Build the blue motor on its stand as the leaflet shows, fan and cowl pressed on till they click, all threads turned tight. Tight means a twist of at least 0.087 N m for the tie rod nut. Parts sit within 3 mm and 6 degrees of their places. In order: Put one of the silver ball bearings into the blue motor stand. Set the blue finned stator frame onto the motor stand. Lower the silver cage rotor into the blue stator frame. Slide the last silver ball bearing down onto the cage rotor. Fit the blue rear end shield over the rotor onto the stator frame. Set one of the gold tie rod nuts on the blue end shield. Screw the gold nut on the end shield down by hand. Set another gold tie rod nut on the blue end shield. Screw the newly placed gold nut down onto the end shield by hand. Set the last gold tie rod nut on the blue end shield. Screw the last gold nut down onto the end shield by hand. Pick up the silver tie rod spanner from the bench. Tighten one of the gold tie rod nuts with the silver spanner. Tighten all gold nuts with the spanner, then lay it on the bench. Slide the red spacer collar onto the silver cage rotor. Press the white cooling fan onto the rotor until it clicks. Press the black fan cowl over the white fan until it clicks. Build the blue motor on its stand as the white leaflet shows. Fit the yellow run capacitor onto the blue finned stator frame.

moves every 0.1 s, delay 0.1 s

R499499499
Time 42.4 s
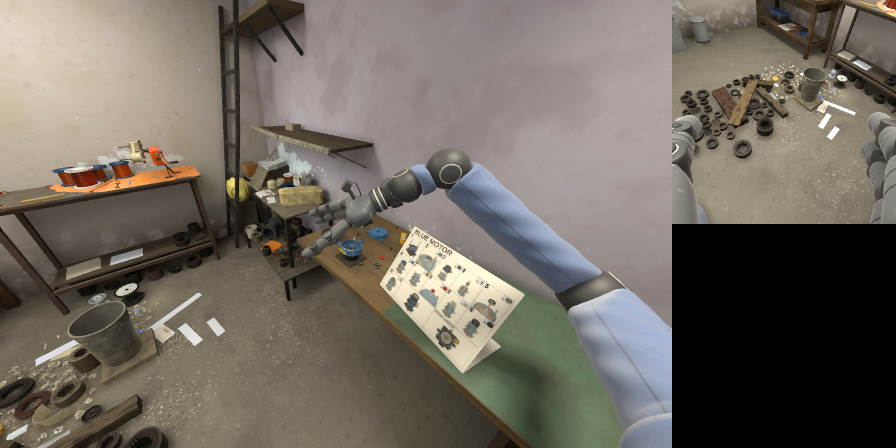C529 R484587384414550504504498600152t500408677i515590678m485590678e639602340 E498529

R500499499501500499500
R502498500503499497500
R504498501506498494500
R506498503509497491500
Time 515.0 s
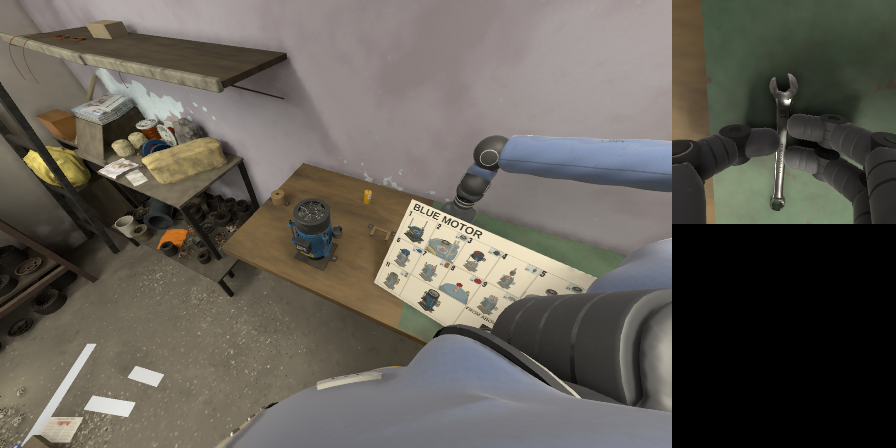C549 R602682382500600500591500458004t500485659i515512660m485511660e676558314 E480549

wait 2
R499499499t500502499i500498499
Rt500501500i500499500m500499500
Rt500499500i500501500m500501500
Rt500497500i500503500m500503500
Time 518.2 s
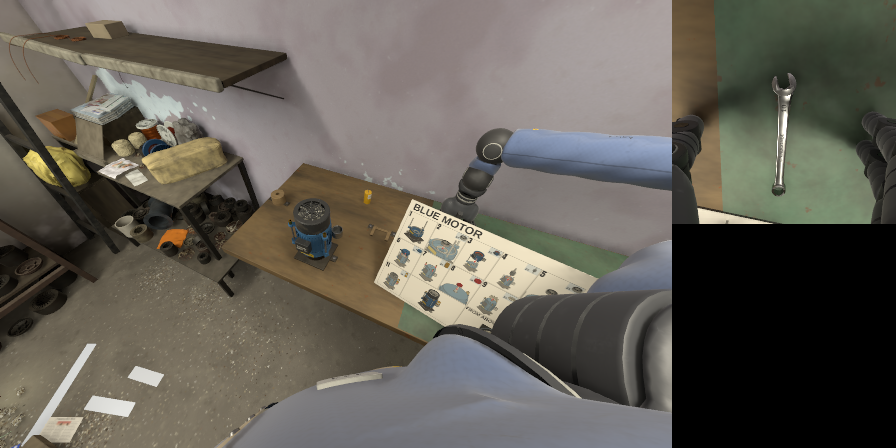C549 R602677382500600500591500458152t500409677i515589678m485589678e676558313 E480549

R498495499500501500500t500506500i500493500m500493500e499493502
R497488500500503500500t500512500i500488500m500488500
R492481504500505500500t500512500i500489500m500489500
R483478511500508500500t500509499i500490499m500490499
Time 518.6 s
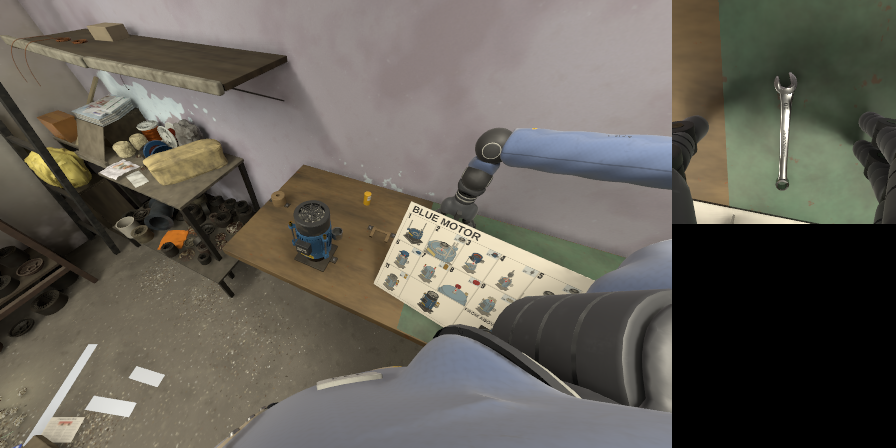C549 R600675383500600500589500454136t500419677i515578679m485578679e676557314 E480549

R472476519500510500500t500507500i500489500m500489500
R464479525500510500500t500506500i500489500m500489500
R459483528500511500500t500506500i500489500m500488500
R458485529500511500500t500507500i500489500m500489500
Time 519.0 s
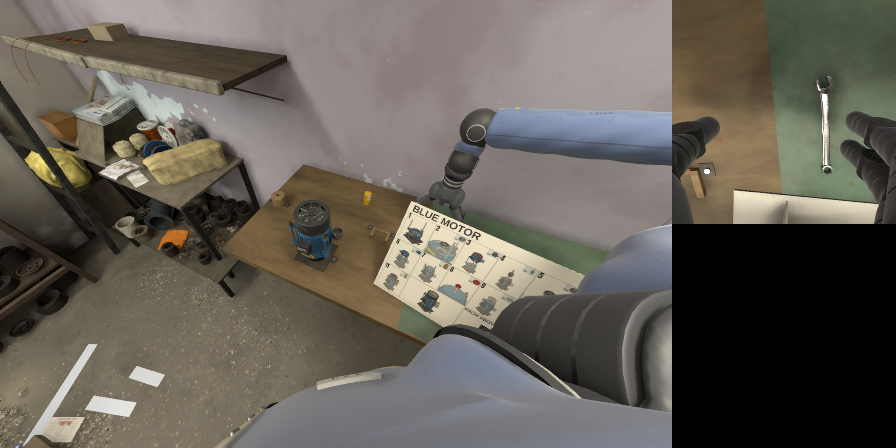C549 R586666394500600500580500441115t500428677i515565678m485565678e666550330 E480549

R459485529500510500500t500508500i500489500m500489500
R459484529500510500500t500508500i500488500m500488500e468483538
R459485528500511500500t500509500i500488500m500488500e465482537
R458485528501511500500t500509500i500488500m500488500
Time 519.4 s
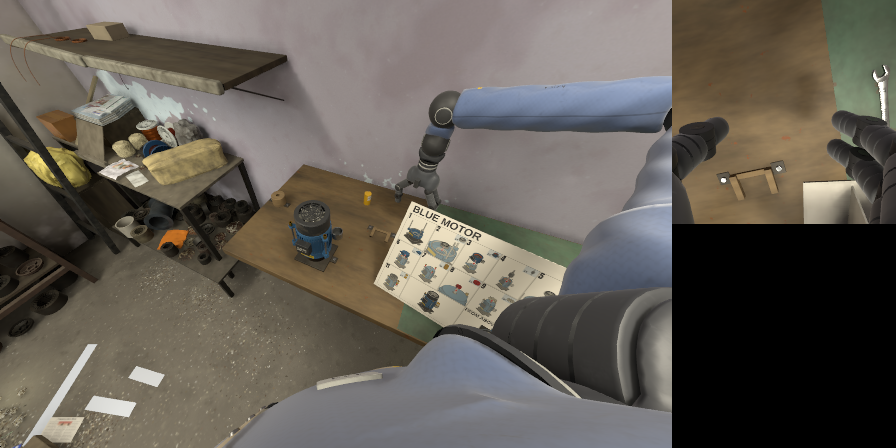C549 R568660407500600499570499428091t500438677i515551678m485551678e651542348 E480549

R459485529501511500500t500509500i500488500m500488500
R459485529500510501500t500509500i500488500m500488500
R459486528500510501500t500509500i500489500m500489500
R458485529501511500500t500511500i500495500m500495500e461491528
